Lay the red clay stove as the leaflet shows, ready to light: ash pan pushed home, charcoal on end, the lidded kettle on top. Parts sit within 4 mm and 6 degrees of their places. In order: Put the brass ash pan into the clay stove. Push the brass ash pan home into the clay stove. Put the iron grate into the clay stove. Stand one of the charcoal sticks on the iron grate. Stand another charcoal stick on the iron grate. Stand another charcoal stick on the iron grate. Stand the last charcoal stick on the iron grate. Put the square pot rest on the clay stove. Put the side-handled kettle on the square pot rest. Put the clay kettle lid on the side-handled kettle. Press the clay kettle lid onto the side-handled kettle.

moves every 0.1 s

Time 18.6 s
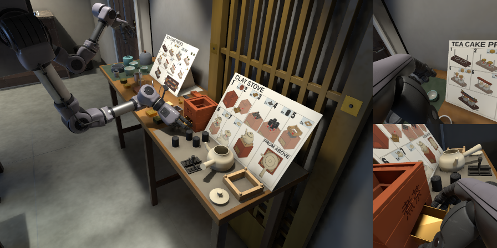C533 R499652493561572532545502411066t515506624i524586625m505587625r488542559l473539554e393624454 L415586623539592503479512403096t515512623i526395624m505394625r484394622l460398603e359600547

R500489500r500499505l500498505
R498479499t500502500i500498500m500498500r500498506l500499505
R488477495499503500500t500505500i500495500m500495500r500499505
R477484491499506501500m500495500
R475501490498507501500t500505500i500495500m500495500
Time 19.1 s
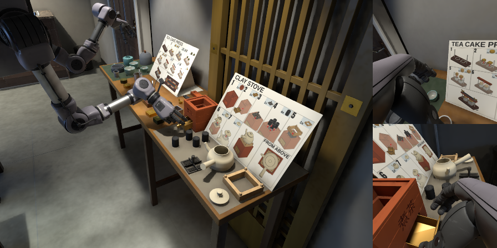C533 R493643491562573529540501408057t515510624i524582625m505582625r489540566l473538559e389625454 L415586623539592503479512403096t515512623i526395624m505394625r484394622l460398603e359600547

R481516492498506500500t500504500i500496500m500496500
R493519497t500504500m500497500
R504515502t500503500i500498500
R513506506t501500500
R515502508t500501500i500499500m500498500
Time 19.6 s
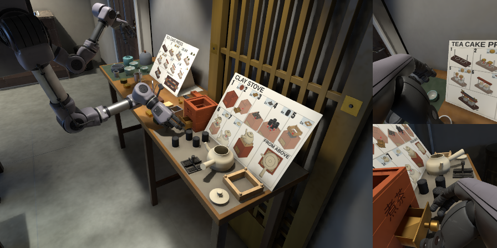C533 R493650490564573525536500407049t515514624i523578625m505579626r489540566l473538560e387625455 L415586623539592503479512403096t515512623i526395624m505394625r484394622l460398603e359600547

R517499509i500501500m500499500
R518498509
R515498507m500501500
R510499505
hold
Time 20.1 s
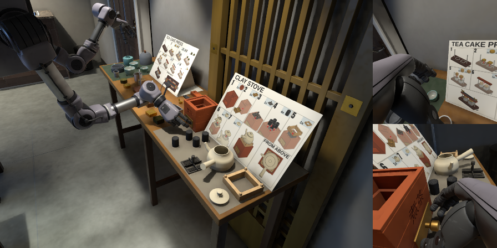C533 R500650494564573525536500407048t514515624i523579625m505578626r489540566l473538560e395623459 L415586623539592503479512403096t515512623i526395624m505394625r484394622l460398603e359600547

hold
Ri500499500
Rt502500500
R500500500t502498500i500501500m500502500
R496496498t502497500i500502500
R492490496t502497500
R489484495
R490480495t499500500
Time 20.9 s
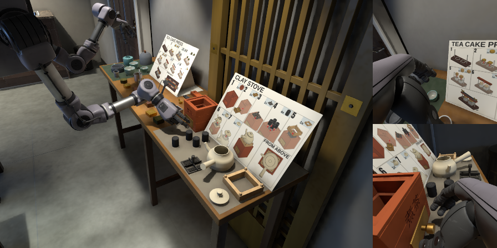C533 R497646493564573525537500407052t516513624i524580625m505580626r489540566l473538560e392624458 L415586623539592503479512403096t515512623i526395624m505394625r484394622l460398603e359600547

R494483497
R499488499
hold
R500498500
hold
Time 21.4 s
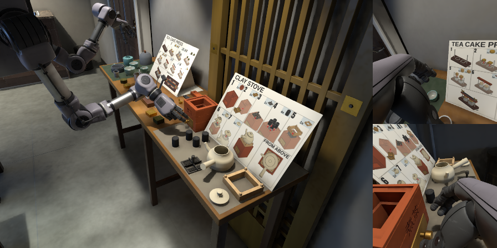C533 R496640492564573525537500407052t515513624i524580625m505580626r489540566l473538560e391624458 L415586623539592503479512403096t515512623i526395624m505394625r484394622l460398603e359600547

hold
hold
Rt500497501i500504501m500495498
Rt500490501i501512501m500479488
Rt500482500i502519500m500467469
Rt501480498i502517499m500472461
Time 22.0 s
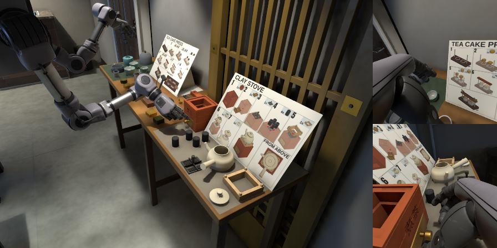C533 R496640492564573525537500407060t515499625i525597626m505551602r489540566l473538560e391624458 L415586623539592503479512403096t515512623i526395624m505394625r484394622l460398603e359600547

Rt500485498i501511498m500486468
hold
Rm500498493
Rm500500495
hold
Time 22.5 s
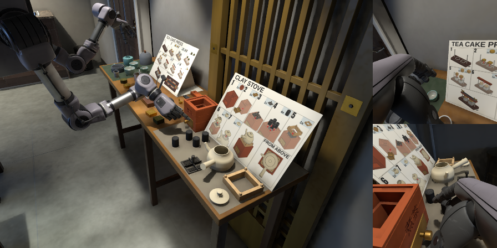C533 R496640492564573525537500407069t515488623i525600626m505543575r489540566l473538560e391624458 L415586623539592503479512403096t515512623i526395624m505394625r484394622l460398603e359600547

Rt500506501i500502499m500501498
R502500491501501501500t500509502i500498500
R504499479501502502500t500511501i499495499
R506499463501502503500t500511500i499494499
R507499452502502504500t500511500i499495499
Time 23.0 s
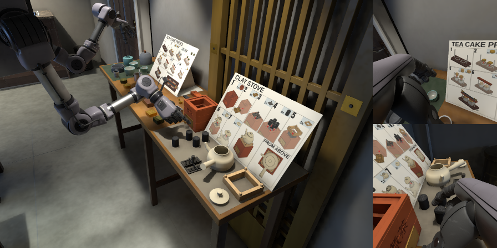C533 R498640481562575525534503406050t515502624i525592626m505543574r489540566l473538560e394625451 L415586623539592503479512403096t515512623i526395624m505394625r484394622l460398603e359600547

R509499446502502505500t500510500i499494499
R509499446502503505500t500510500i499492500
R509499446502503505500t500511500i499490500
R508499445502503505500t500510500i499490500
R509499444502503505500t500508500i499490500
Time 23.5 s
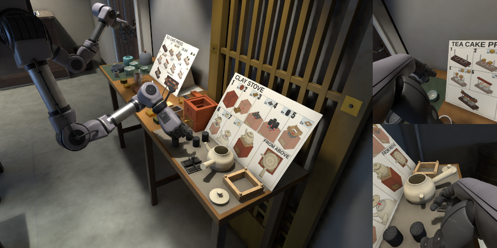C533 R502640452556579525529510405028t515518625i523579626m505543574r489540566l473538560e404621420 L415586623539592503479512403096t515512623i526395624m505394625r484394622l460398603e359600547

R509499444502503505500t500507500i499490500
R508499448502502505500t500506500i499494500
R508499451502502505500t500502500i499494500
R506499464502501504500i500497500
R504499474501501503500t500505499i499493499m500500499r500500499l500500499
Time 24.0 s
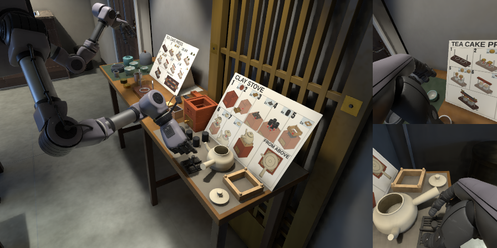C533 R506640429552581527525515404017t515524625i522568626m505543574r489540566l473538560e416596385 L415586623539592503479512403096t515512623i526395624m505394625r484394622l460398603e359600547

R502500487t500501500i500498500m500501500r500500501l500499500
R500500496t500501500i500501500m500500501r500500501l500500501
Rt500499500i500502500m500500501l500500501
R500500499500500500500
hold
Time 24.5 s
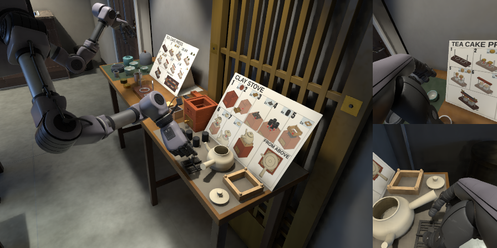C533 R506640426551582526525516404015t515526624i522567625m505544575r489540567l473537560e419589380 L415586623539592503479512403096t515512623i526395624m505394625r484394622l460398603e359600547

hold
R501510501
R501521501
R499524501
R500519500
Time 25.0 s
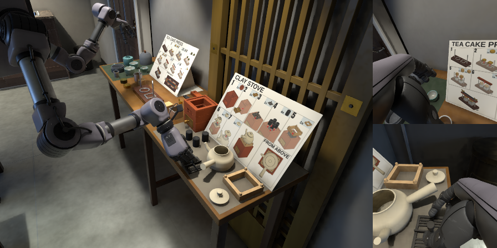C533 R507647427551582526525516404015t515525624i522567625m505544575r489540567l473537560e414597385 L415586623539592503479512403096t515512623i526395624m505394625r484394622l460398603e359600547

R500510500
hold
R500500500
Rt500501500i500499500
Rt500505500i500495500
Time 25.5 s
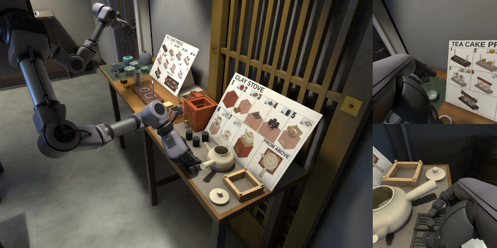C533 R507649427551582526525516404014t515526624i522567626m505544575r489540567l473537560e413599387 L415586623539592503479512403096t515512623i526395624m505394625r484394622l460398603e359600547

hold
Rt500504500i500495500
Rt500504500i500495500
Ri500495500
Rt500504500i500495500
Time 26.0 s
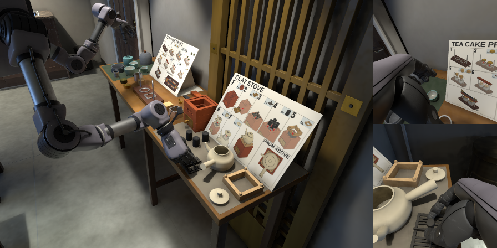C533 R507649427551582526525516404004t515533624i521559626m505544575r489540567l473537560e413599387 L415586623539592503479512403096t515512623i526395624m505394625r484394622l460398603e359600547

Rt500504500i500499500
Rt500501500i500498499r500500499
Rt500504498i499493497m500500498l500500499
Rt501508497i499489496m500500497r500500497l500500497
Rt501511497i499488496m500500497r500500497
Rm500500497r500500497l500500497
Rm500500497r500500497
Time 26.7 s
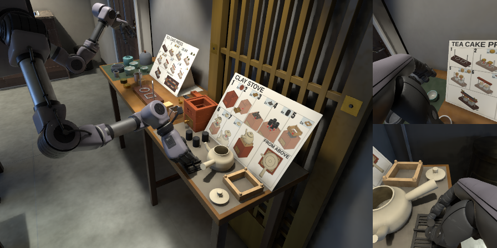C533 R507649427551582526525516404001t514534624i521557625m505544571r489540563l473537557e413600387 L415586623539592503479512403096t515512623i526395624m505394625r484394622l460398603e359600547

Rt502510497m500500497r500500497l500500498
Rm500500497r500500497l500500498
hold
R500498500m500500497r500501497l500501498
R500489499
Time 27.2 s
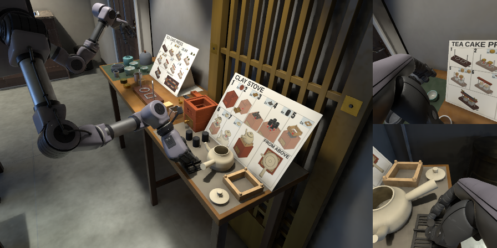C533 R507649427551582526525516404001t514534624i521557625m505544567r488541559l473538554e413599387 L415586623539592503479512403096t515512623i526395624m505394625r484394622l460398603e359600547

R500478501499500499500m500500497r500501498l500501498
R500468511499500498500
R498463522499499497500t503510497m500501498r500501499l500501499
R498463533499499496500
R497468539498500495500
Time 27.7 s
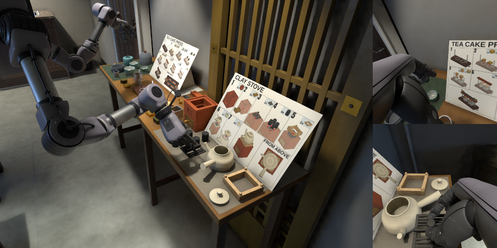C533 R506633435554580525526513404001t514534624i521557625m505545563r488542556l472539552e417598388 L415586623539592503479512403096t515512623i526395624m505394625r484394622l460398603e359600547

R497471544498500495500l500501499
R497471545498500495500
R498472544499500495500
R498474545499500495500
R501477547498499494500
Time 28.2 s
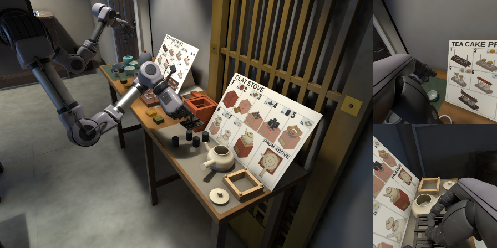C533 R505618458561576523527508404001t514534624i521557625m505545563r488542556l472540551e414618424 L415586623539592503479512403096t515512623i526395624m505394625r484394622l460398603e359600547

R504483548498499495500
R508490551499500495500
R511496552499500496500
R513502551499499496500
R514505548499499496500
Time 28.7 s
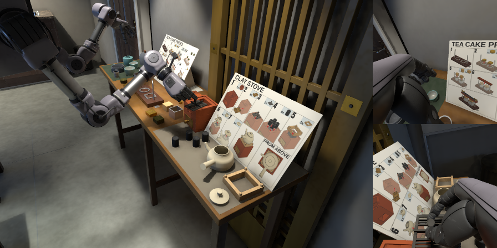C533 R509613484566572522528503404001t514534624i521557625m505545563r488542556l472540551e411618458 L415586623539592504479512403096t515512623i526395624m505394625r484394622l460398603e359600547

R514507546
R513506542500500497500
R510504531500500497500
R506503520500499498500
R503501509t504510497r500501500
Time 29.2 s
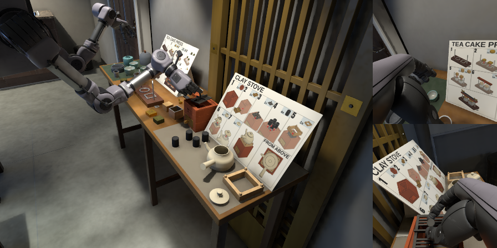C533 R514615503569569521529501404001t514534624i521557625m505545563r488542556l472540551e412613474 L415586623539592503479512403096t515512623i526395624m505394625r484394622l460398603e359600547

hold
hold
hold
R500504498501502497500
R500508498502503495500
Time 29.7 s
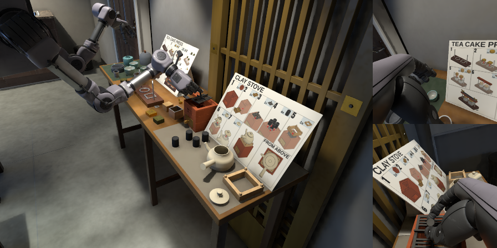C533 R515616503570568521528501404002t515534624i521557625m505545563r488543556l472540551e412613474 L415586623539592503479512403096t515512623i526395624m505394625r484394622l460398603e359600547

R498509499
R497506500501501499500
R496503501
R495502502
R497503501500500502500
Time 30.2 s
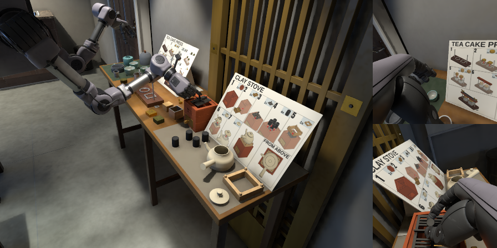C533 R513619503573565521526502404002t515534624i521557625m505545563r488543556l472540551e410614473 L415586623539592503479512403096t515512623i526395624m505394625r484394622l460398603e359600547

R500504500501500504500
R503505499502500507500
R505506499503500511500
R506507498504500513500
R507507498505500513500
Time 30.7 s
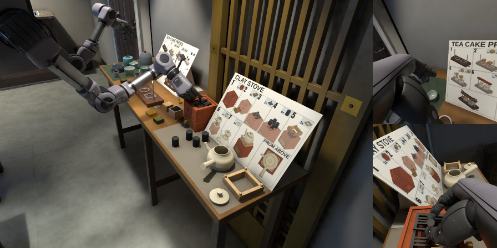C533 R515622503563574524525509404002t515534624i521557626m505545563r488543556l472540551e415612473 L415586623539592503479512403096t515512623i526395624m505394625r484394622l460398603e359600547

R505508498503500510500
R505508498502500506500
R503510499501500503500
R502509499
R501506500
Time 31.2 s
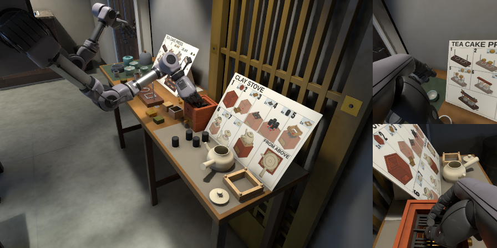C533 R517627502555580527524515404002t515534624i521557625m505545563r488543556l472540551e418610473 L415586623539592503479512403096t515512623i526395624m505394625r484394622l460398603e359600547

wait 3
Rt501505498i499495498
Rt499500500i500499500
Rt500499500i500501500
hold
Rt501499500i500501500
Ri500501500
Rt500495500i500505500m500500501
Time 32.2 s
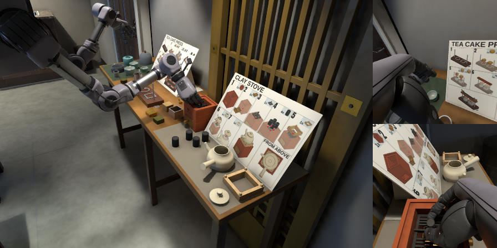C533 R517628502555579527524515404005t515532624i522560626m505545563r488543556l472540551e419610472 L415586623539592503479512403096t515512623i526395624m505394625r484394622l460398603e359600547

Rt500495500i501506500m500499505r500498504l500499504
Rm500500506r500499505l501497505
Rt500499500m500500506r500499505l501498506
Rm500500506r500499505l500499505
Rm500499505r500499504
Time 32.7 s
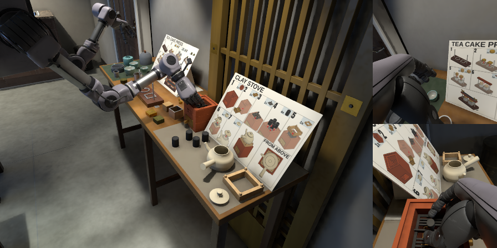C533 R517628502555579527524515404012t515527624i522565626m505544572r489541563l473538558e418610472 L415586623539592503479512403096t515512623i526395624m505394625r484394622l460398603e359600547

R498494499t500497500i500503500r500499503
R496484498500501500500t500494500i501506500r500499502
R487477492500503499500t500491500i501509500
R473477484499507498500t500492500i501508500
R465491474499511498500
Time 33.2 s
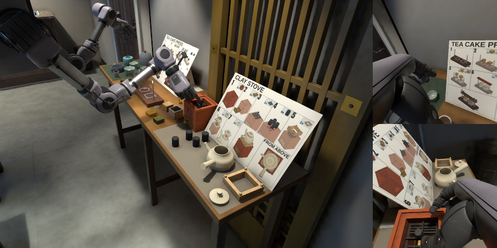C533 R509619497558578522518515403026t515518624i523575626m505543574r489540566l473538559e416612472 L415586623539592503479512403096t515512623i526395624m505394625r484394622l460398603e359600547

R468512469499513497500
R473527464499515496500
R474534464499515496500
R477533465498515497500
R478531467498514497500
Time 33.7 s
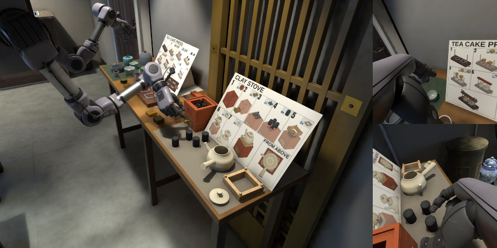C533 R496633478566575505493512401028t515517624i523576626m505543574r489540566l473538559e403621461 L415586623539592503479512403096t515512623i526395624m505394625r484394622l460398603e359600547

R482525473498511498500
R487517482499508499500
R493510490499505499500
hold
hold
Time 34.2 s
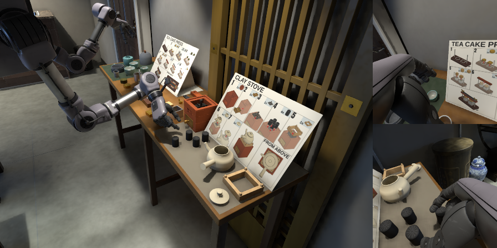C533 R491640471568573497483511402028t515517624i523576626m505543574r489540566l473538559e398623455 L415586623539592503479512403096t515512623i526395624m505394625r484394622l460398603e359600547

hold
hold
hold
R509506499
R519512499501500500500
R527518498
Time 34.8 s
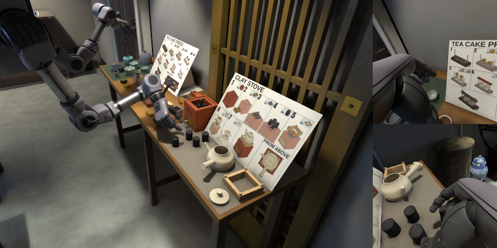C533 R495642471568573497483511402028t515517624i523576626m505543574r489540566l473538559e401623454 L415586623539592503479512403096t515512623i526395624m505394625r484394622l460398603e359600547

R527520499
R518519499
R507516500
hold
R499503500
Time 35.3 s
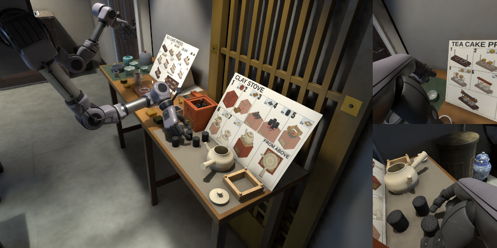C533 R502651471568573497483512402028t515517624i523576626m505543574r489540566l473538559e406621455 L415586623539592503479512403096t515512623i526395624m505394625r484394622l460398603e359600547

R500500500
Rt500502500i500497500
Rt500506500i499494500
Rt500505500
Rt500504500i499494500
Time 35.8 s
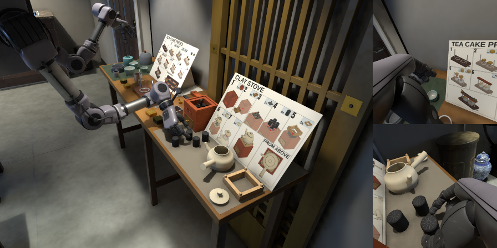C533 R502651471568573497483512402021t515521624i523571626m505543574r489540566l473538559e406621454 L415586623539592503479512403096t515512623i526395624m505394625r484394622l460398603e359600547

Rt500504500i499494500
Ri499494500
Rt500504500i499494500
Rt500501500i500497499
Rt501505499i500494498m500500499r500500499
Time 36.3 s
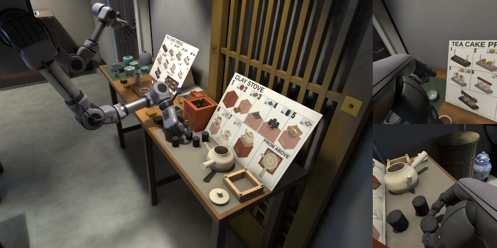C533 R502651471568573497483512402015t515524625i522565626m505543574r489540566l473538559e406621454 L415586623539592503479512403096t515512623i526395624m505394625r484394622l460398603e359600547

Rt501510498i499490497m500500497r500500497l500500498
Rt501512497i499489496
Rm500500497r500500497l500500497
Rt501513497i499488496m500500497r500500497
Rt502512497i499489497m500500497r500500497l500500498
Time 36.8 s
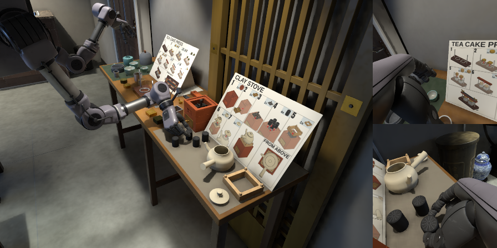C533 R502651471568573497483512402014t514525624i522564625m505543570r489540562l473538556e406621454 L415586623539592503479512403096t515512623i526395624m505394625r484394622l460398603e359600547

Rm500500497r500500497l500500498
R500498500
R500488500m500500497r500501497l500501498
R500474500
R501459500t502511498i499488496m500500497l500501498
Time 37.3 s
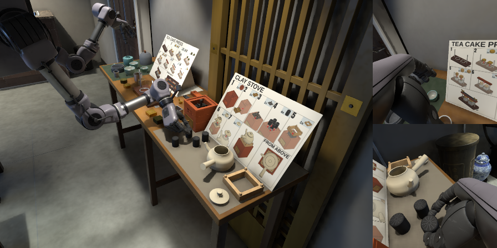C533 R502646471568573497484512402013t514525624i522564626m505544565r488541557l473538553e407621455 L415586623539592503479512403096t515512623i526395624m505394625r484394622l460398603e359600547

R501448501m500501498r500501499l500501498
R502444505
R504447512
R508453524m500501499r500501499l500501499
R513461534
